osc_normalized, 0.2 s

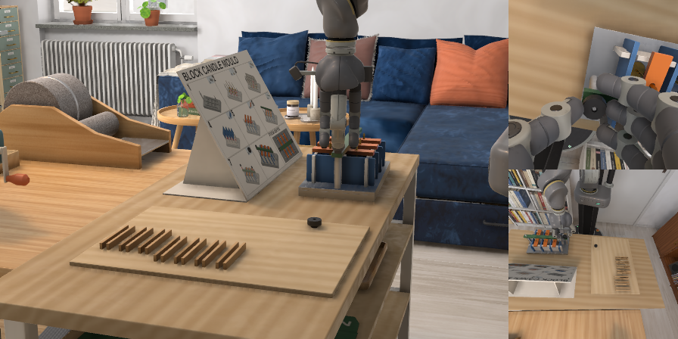R 500 -87 906, 0 0 -100, 29 -96 0, 22, tips 0 -22 176, 30 12 176, 0 23 179, -30 15 177. Camera -25 1428 1264, 41 -87 -26, -90 -43 -1

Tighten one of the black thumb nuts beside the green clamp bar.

[-0.002, -0.001, -0.001, 0.008, 0.006, -0.673, 0.92, 0.000, 0.000, 0.000, 0.000, 0.000, 0.000, 0.000, 0.000, 0.000, 0.000, 0.000, 0.000]
